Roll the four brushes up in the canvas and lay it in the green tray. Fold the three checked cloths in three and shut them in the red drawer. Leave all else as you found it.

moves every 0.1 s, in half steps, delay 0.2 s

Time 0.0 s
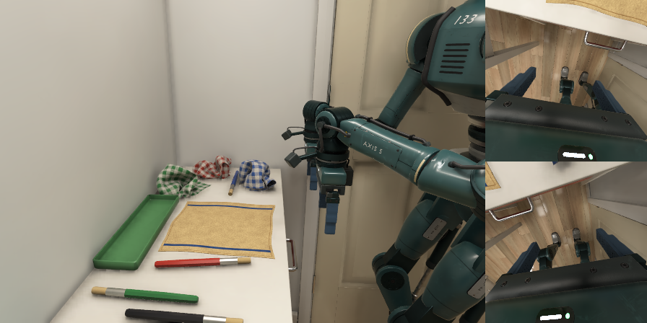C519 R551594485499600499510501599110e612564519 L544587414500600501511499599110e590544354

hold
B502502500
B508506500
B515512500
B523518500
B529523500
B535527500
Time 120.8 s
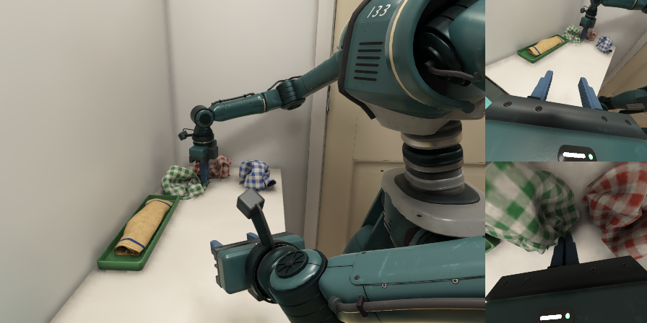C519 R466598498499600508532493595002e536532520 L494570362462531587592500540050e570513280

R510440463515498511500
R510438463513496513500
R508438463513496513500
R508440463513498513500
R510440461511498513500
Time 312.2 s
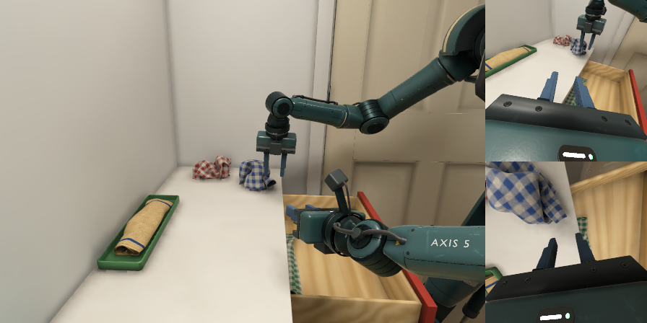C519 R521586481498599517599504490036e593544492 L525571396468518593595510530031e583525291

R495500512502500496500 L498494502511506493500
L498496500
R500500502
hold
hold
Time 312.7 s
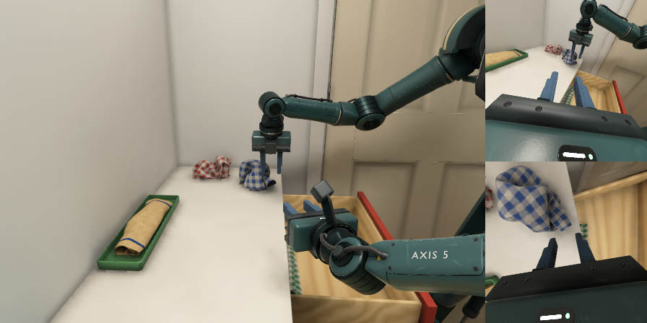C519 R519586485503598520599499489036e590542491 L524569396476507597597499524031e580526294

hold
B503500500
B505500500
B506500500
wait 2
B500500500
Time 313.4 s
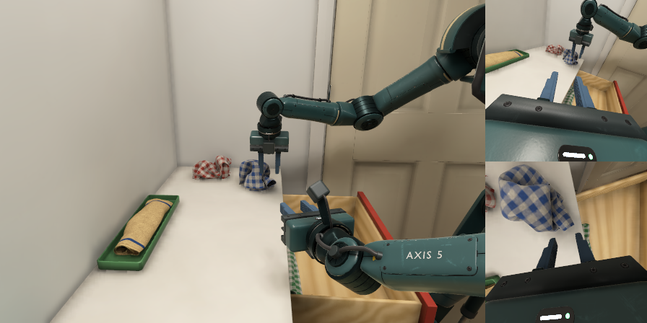C519 R518586486503598520599499489036e588542491 L522570396476507597597499524031e579526294

B501500500
B502500500
B503500500
B503500500
B504500500
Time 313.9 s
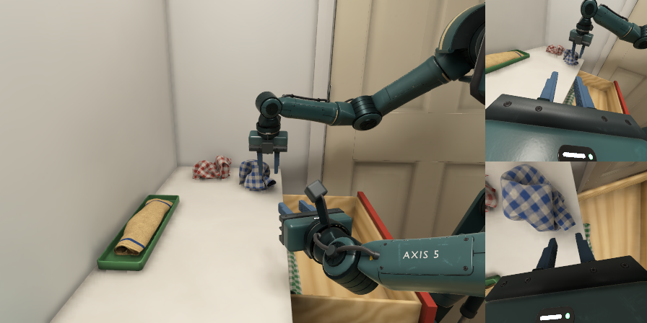C519 R517586486503598520599499489036e587542491 L522570396476507597597499524031e578526294

B504500500
B504500500
B504500500
B505500500
B505500500
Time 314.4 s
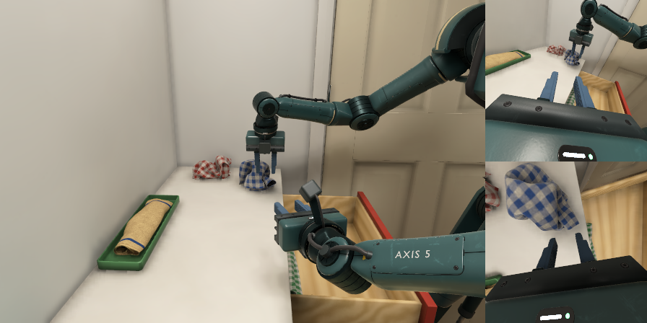C519 R515586486503598520599499489036e585542492 L519570396476507597597499524031e576526295

B505500500
B505500500
B506500500
B505500500
B505500500
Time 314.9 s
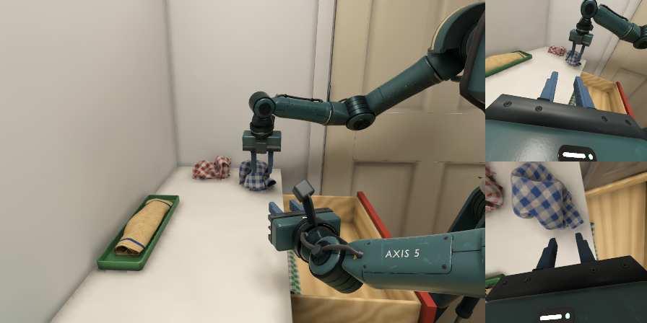C519 R512586486503598520599499489036e583542492 L517569397476507597597499524031e573526295

B505500500
B504500500
B504500500
B504500500
B503500500
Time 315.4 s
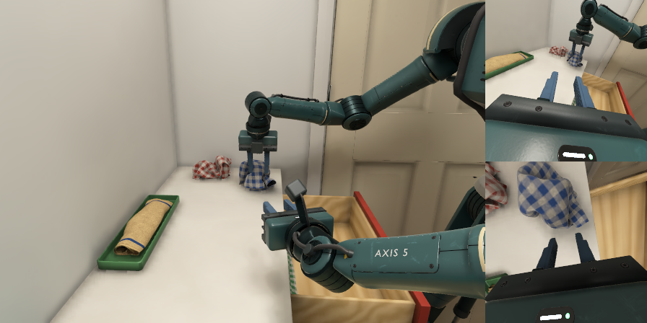C519 R509586486503598520599499489036e580542492 L514569397476507597597499524031e570526295

B502500500
B502500500
hold
hold
hold
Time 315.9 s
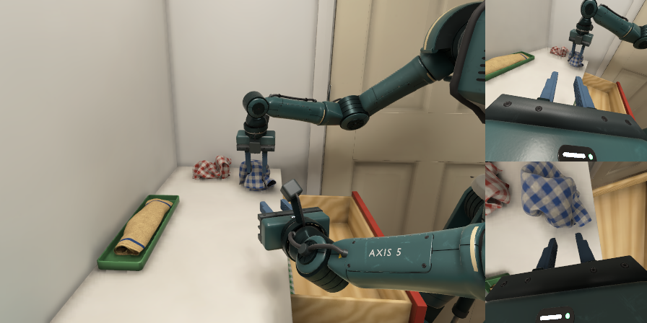C519 R508586487503598520599499489036e578542492 L513569397476507597597499524031e569526295

hold
R500506500498500500497
R500512498494500501497
R500518498490500501500
R502522498488500503500
R502530498486500503500
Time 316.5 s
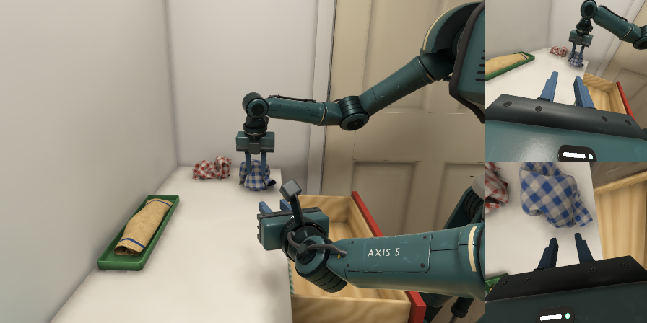C519 R508587486503598518599499489033e579542492 L512569397476507597597499524031e569526295

R500532498484500502500
R500532498486500503500
R500532498488500503500
R500528500488500501500
R500524500490500501500
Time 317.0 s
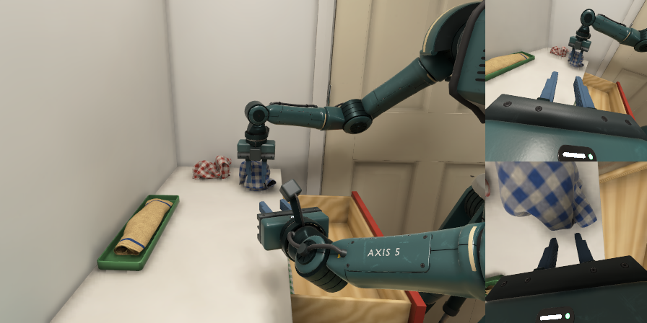C519 R508595486500600505599500489033e582545493 L512569397476507597597499524031e569526295

R500520502494500501500
R502514500496500500500
R500506500498500500500
hold
hold
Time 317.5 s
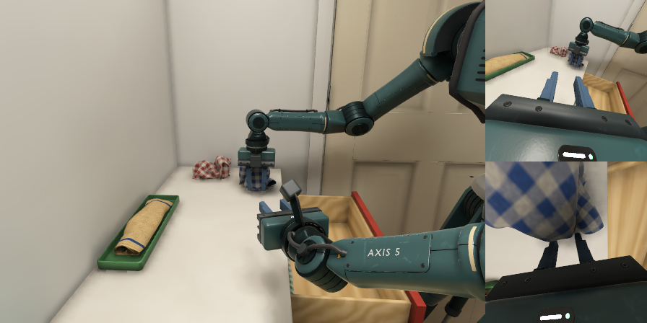C519 R508601486500600497599500489033e583546492 L512569397476507597597499524031e569526295

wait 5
R500500502
R500502504
R499504506
R501504508
R501504512
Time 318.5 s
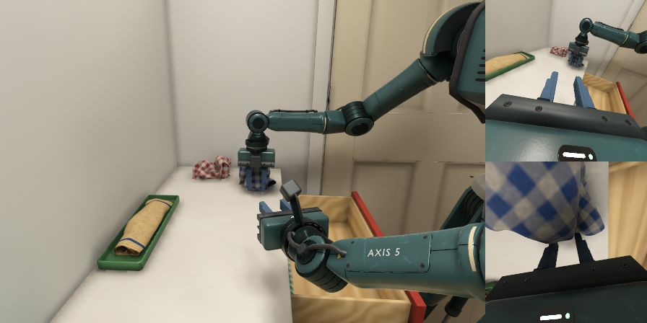C519 R508602487500600497599500489033e583546492 L512569397476507597597499524031e569526295

R501502514
R501500512
R501500510
R501502508
R501500506
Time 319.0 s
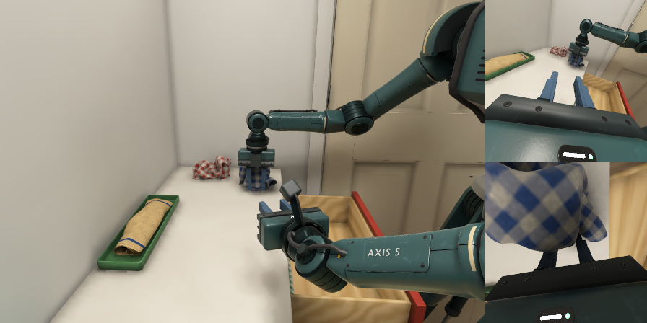C519 R508602490500600497599500489033e583546493 L512569397476507597597499524031e569526295

hold
hold
hold
R500504500
R500510500
R500512500
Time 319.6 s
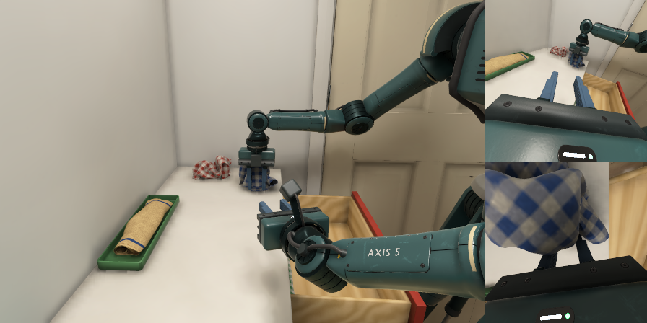C519 R508602491499600497599500489033e583546494 L512569397476507597597499524031e569526295

R500510500
R500508500
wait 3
R500508496498500500492
R499508492
R499508488
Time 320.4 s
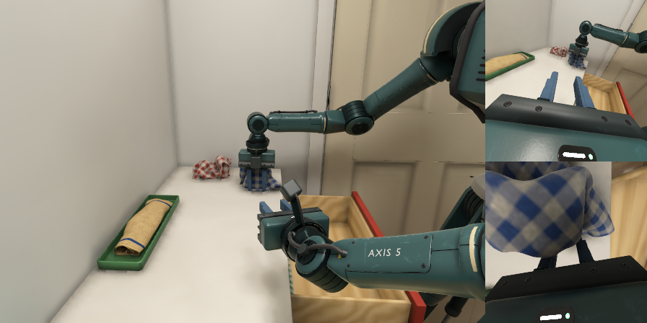C519 R508604491499600497599500489033e583546494 L513569397476507597597499524031e569526295

R501508486500500500492
R501508486
R501508486498500498492
R501508488
R501508494500500500496
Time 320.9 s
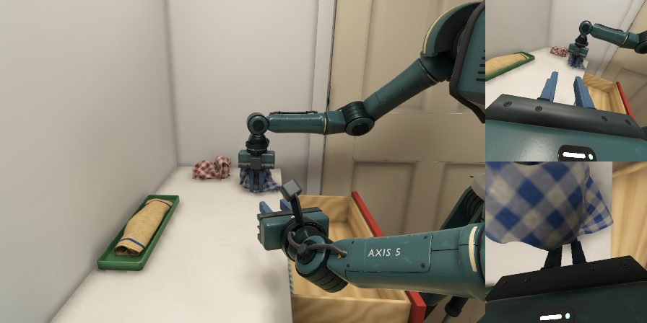C519 R508604489499600497599501489018e583546493 L513569397476507597597499524031e569526295

hold
R502506498498500500497
hold
R502508500
hold
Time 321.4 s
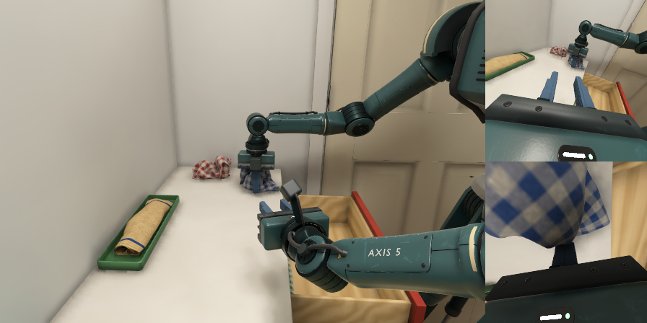C519 R508604487499600497599501489000e583546492 L513569397476507597597499524031e569526295

hold
R501508494500500498500
R499508486
R498506478
R498506474
R497506474
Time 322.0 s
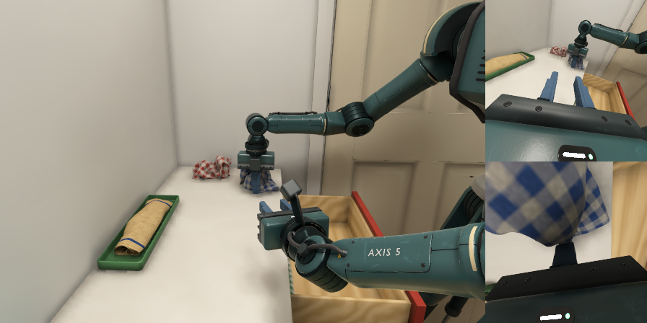C519 R507604486499600497599500489000e582546491 L513569397476507597597499524031e569526295

R496506476
R498506476
R498506474
R498506474
R496506476
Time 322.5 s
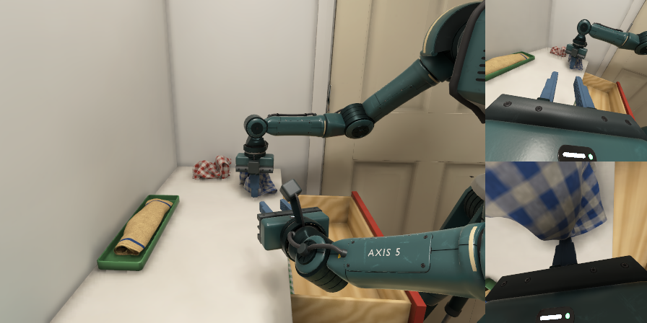C519 R506604479499600497599500489000e581547488 L513569397476507597597499524031e569526295

R498506480
hold
hold
hold
hold
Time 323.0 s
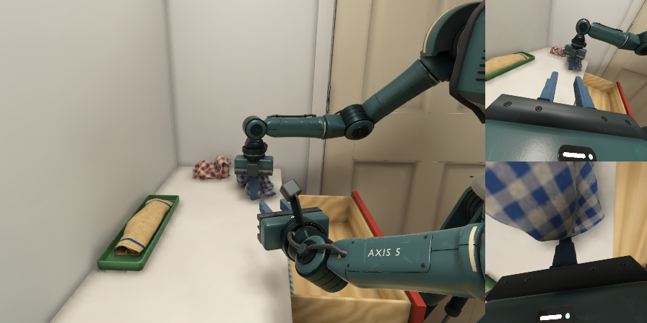C519 R506604475499600497599500489000e580547486 L513569397476507597597499524031e569526295

R502506498500500500536
hold
hold
R502504500
hold
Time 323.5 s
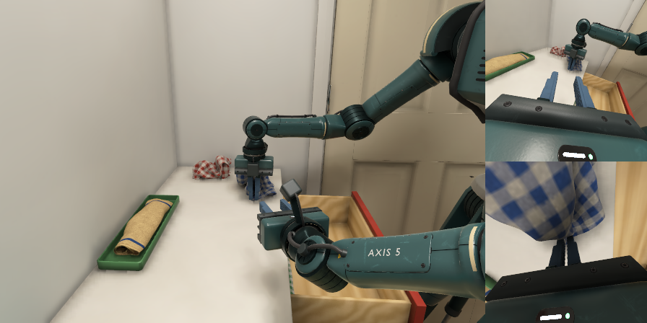C519 R506604475499600497599501489011e580547486 L513569397476507597597499524031e569526295

R500504500
hold
hold
R500506500
hold
R500504500
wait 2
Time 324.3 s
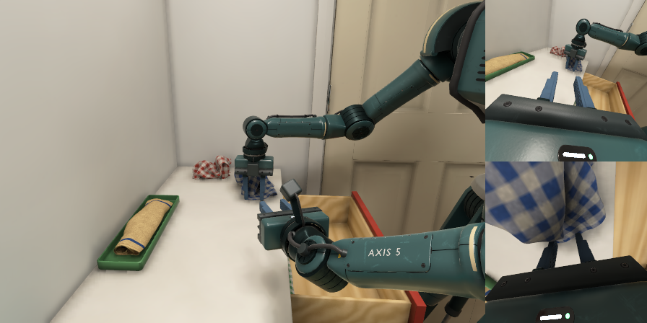C519 R506604475499600497599500489036e580547486 L513569397476507597597499524031e569526295

R500496500498498500504
R500490498
R496480498
R494474495
R493472493
R489472493
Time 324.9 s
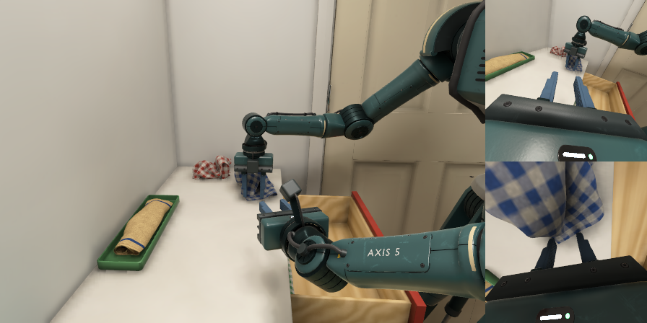C519 R505601474499600496599500489040e580547486 L512569397476507597597499524031e569526295

R489472493
R489476493
R490482495
R494486495
hold
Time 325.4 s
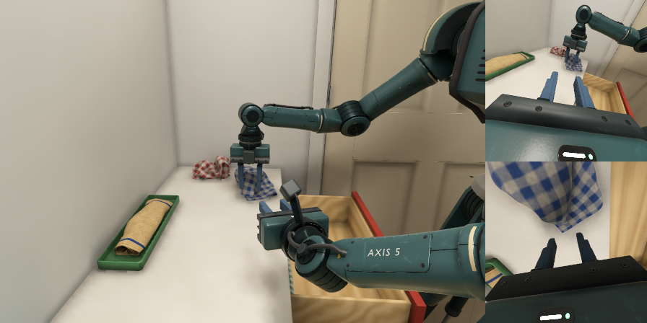C519 R502593472499600496599500489040e577544485 L512569397476507597597499524031e569526295

hold
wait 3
R500502500
hold
hold
hold
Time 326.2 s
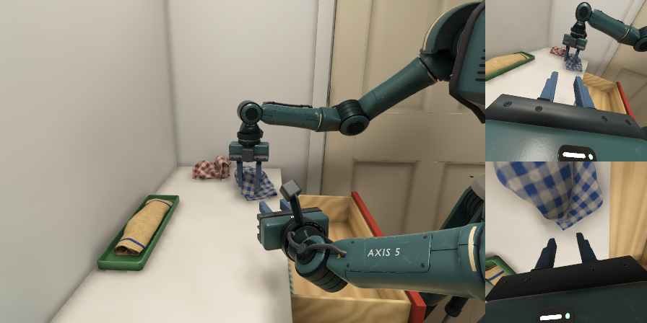C519 R502592472499600496599500489040e576544485 L512569397476507597597499524031e569526295

R502504502500494500492
R506510503500488500500
R508514505500482500500
R510516505502476500492
R510518505504474500500
R510518505504472500492
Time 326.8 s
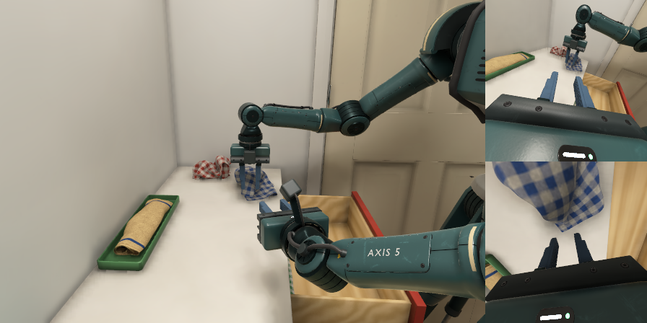C519 R503594473500600496600500498032e577544485 L512569397476507597597499524031e569526295

R509520507502474500500
R510522505502478500500
R506524505502486498500
R499520506
R495514512
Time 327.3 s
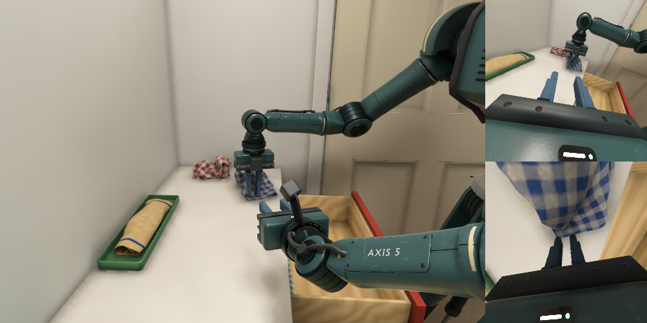C519 R506600474500600499597500522016e579546487 L512569397476507597597499524031e569526295

R494508518
R494502520
R496500520
R496500518
R497500512
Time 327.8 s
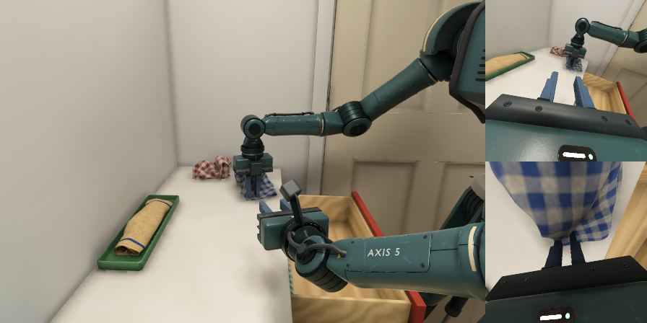C519 R505603478501600500597499525016e578545487 L512569397476507597597499524031e569526295

R497500506
hold
hold
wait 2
R502500498498500500526
R502500496
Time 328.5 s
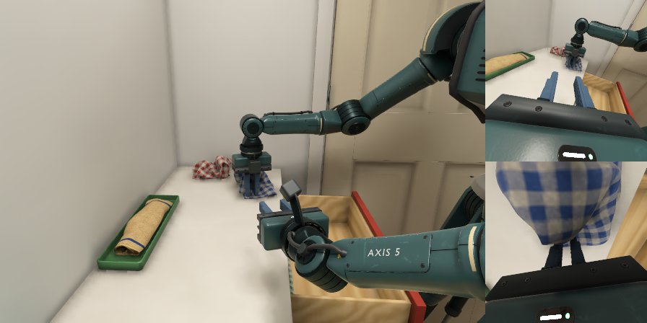C519 R504603480501600500597500524016e578544488 L512569397476507597597499524031e569526295

R505496494500500500500
R507494493
R507498493
R507500493
R507502493
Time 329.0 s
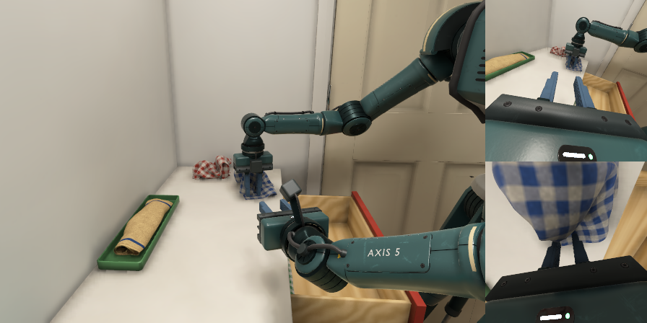C519 R505602479500600499597500524028e579545488 L512569397476507597597499524031e569526295

R505502494
hold
hold
hold
R500504500
R500510500
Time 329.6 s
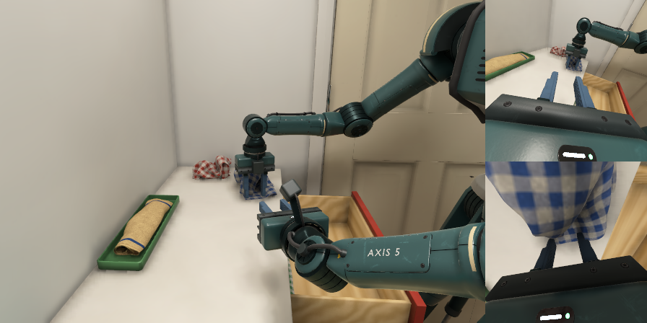C519 R506603477501600499597500524042e580546488 L512569397476507597597499524031e569526295

R500512500
R500510500
hold
hold
hold
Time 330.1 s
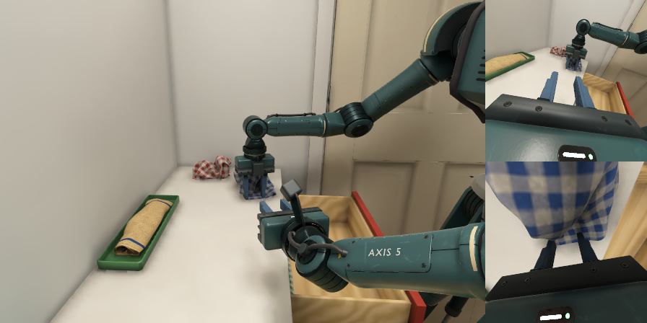C519 R506604477500600499597500524042e580546488 L513569397476507597597499524031e569526295

hold
R502508500500500500492
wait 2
R502508500500500498492
hold
R502508500500500498492
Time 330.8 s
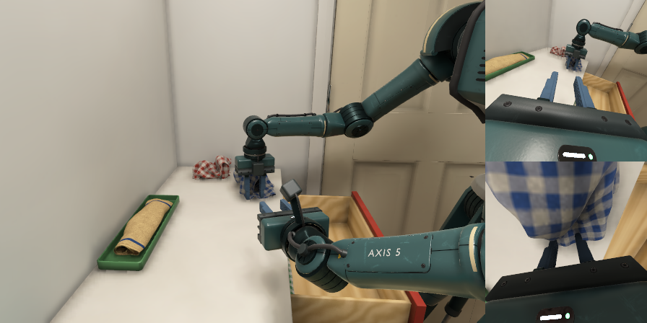C519 R506604477500600499597501524030e580546488 L513569397476507597597499524031e569526295

hold
R504508500500500498492
hold
R504508502500500500496
hold
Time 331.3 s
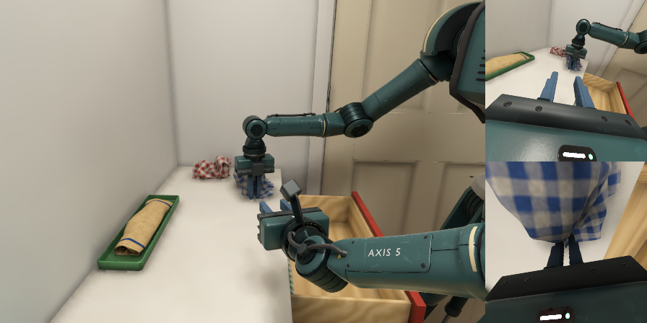C519 R506604477500600500597500525011e580546488 L513569397476507597597499524031e569526295

R504508500500502498497
hold
hold
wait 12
R502492498498498500500
R500474496
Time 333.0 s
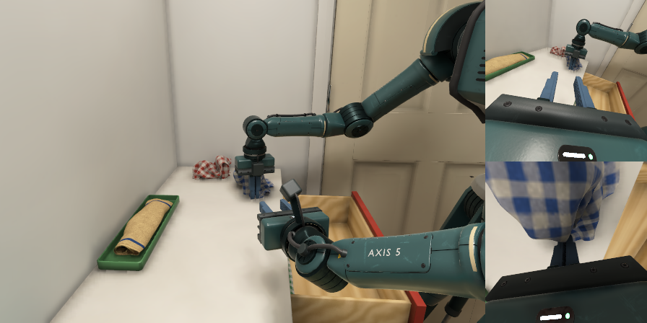C519 R506604477500600500597500524003e580546488 L513569397476507597597499524031e569526295

R499450494500496502500
R497434488501494506500
R498426484503492510500
R498424482505488513500
R496422480507482515500
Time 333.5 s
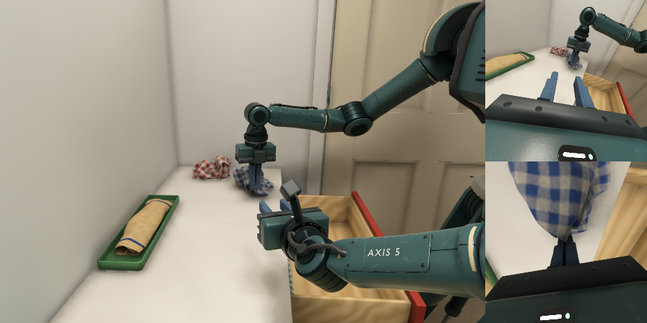C519 R506592475496600500596503528003e581546490 L512569397476507597597499524031e569526295

R496422478506480517500
R496424478506480519500
R496424478506480519500
R496422476506478519500e493482515
R497424474506478519500
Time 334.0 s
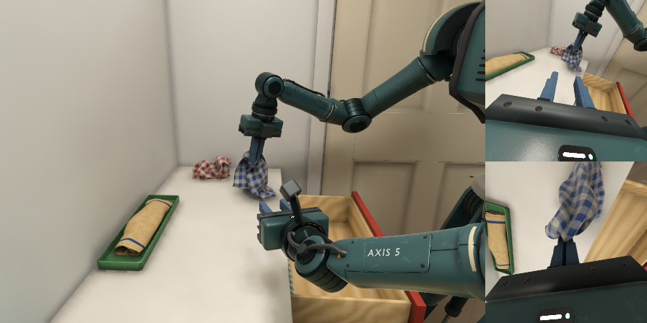C519 R505570469480598504588516544003e581544493 L512569397476507597597499524031e569526295

R498428476506480519500
R498434478504484516500
R498448484503486512500
R499466488503490508500
R499482494
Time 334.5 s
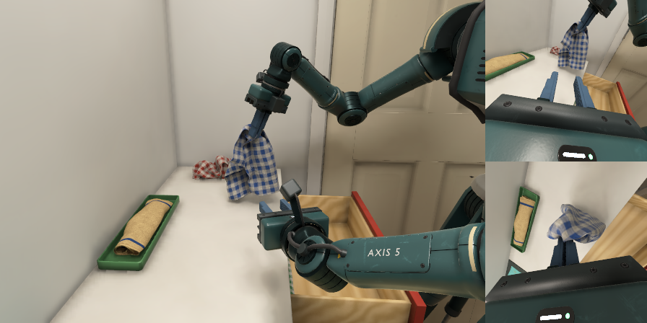C519 R505552463464593504576527560003e578539496 L512569397476507597597499524031e569526295

hold
hold
hold
hold
hold
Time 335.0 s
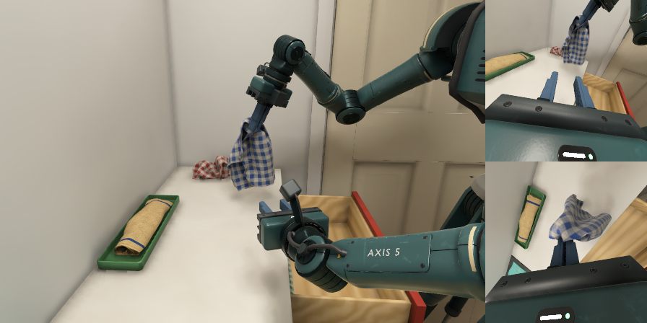C519 R505547461460592504572528563003e577538496 L512569397476507597597499524031e569526295

hold
hold
hold
hold
hold
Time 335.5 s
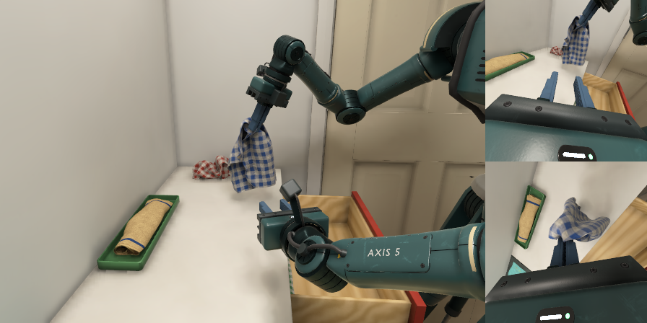C519 R505547461460592504572528563003e577538496 L512569397476507597597499524031e569526295

hold
hold
hold
hold
hold
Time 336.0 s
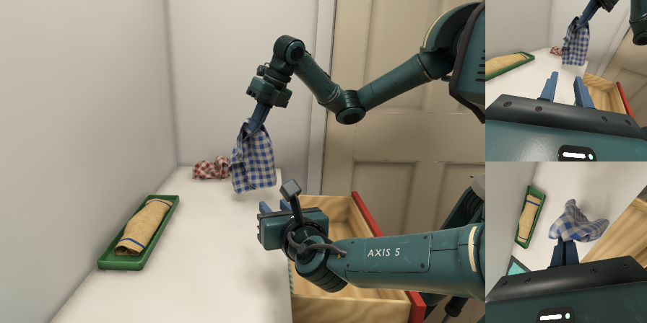C519 R505547461460592504572528563003e577538496 L512569397476507597597499524031e569526295

hold
hold
hold
hold
hold
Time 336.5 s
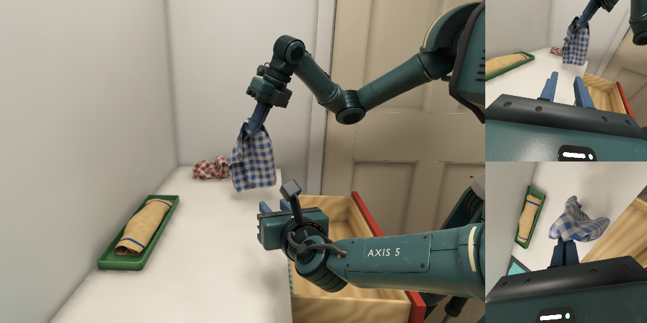C519 R505547461460592504572528563003e577538496 L512569397476507597597499524031e569526295

hold
hold
hold
hold
hold
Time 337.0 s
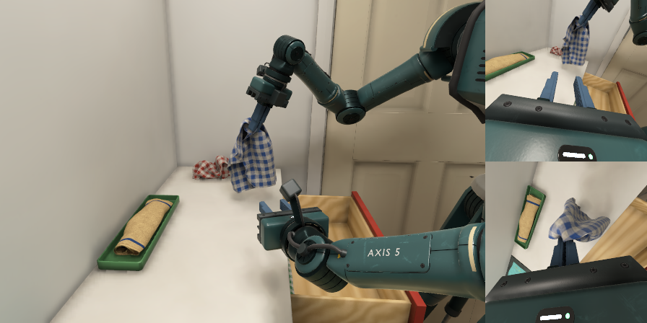C519 R505547461460592504572528563003e577538496 L512569397476507597597499524031e569526295

hold
hold
hold
hold
hold
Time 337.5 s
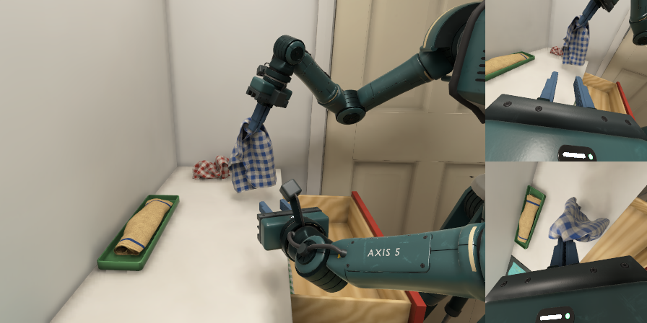C519 R505547461460592504572528563003e577538496 L512569397476507597597499524031e569526295

hold
R500500500500498500500
R500498500502494500500 L500498502498500500500
R500496500504490500500 L498494504496500500500
R500494498508486501500 L496490504492500497500
R499490494512480503500 L495486506488502497500
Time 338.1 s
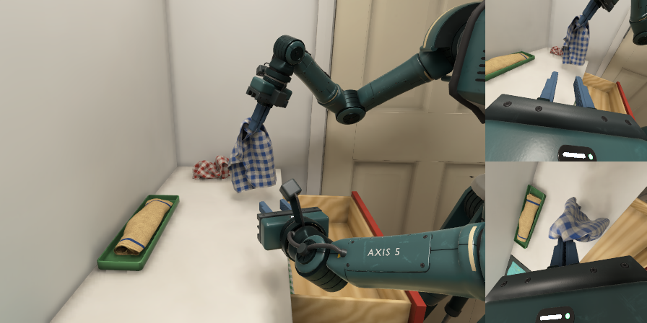C519 R505547461460592504571528565003e577538496 L512569397476508597597499524031e569526295

R499488492514476503500 L495484508488502497500
R499488492514476503500 L495482508488500497500
R499488492514476503500 L495482508488500497500
R499488494516474504500 L493482509486502499500
R499488492516474504500 L493484509486502499500
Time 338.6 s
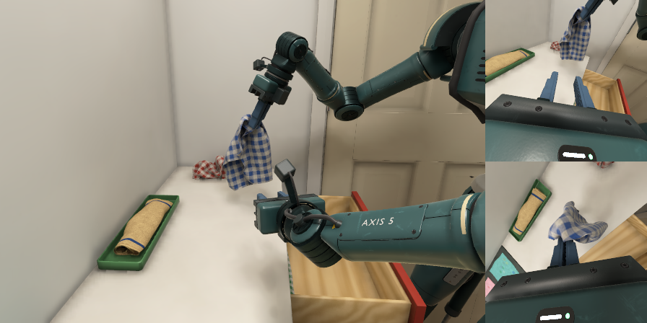C519 R505545460457590506557522579003e576535497 L511566399477518596597499524031e566519295

R499488492514476503500 L495484510488500497500
R499488492514476503500 L495484508488500497500
R499486492514474503500 L495482508486502497500
R499488492516474504500 L495482508486502497500
R499488492516476504500 L493482507488500497500
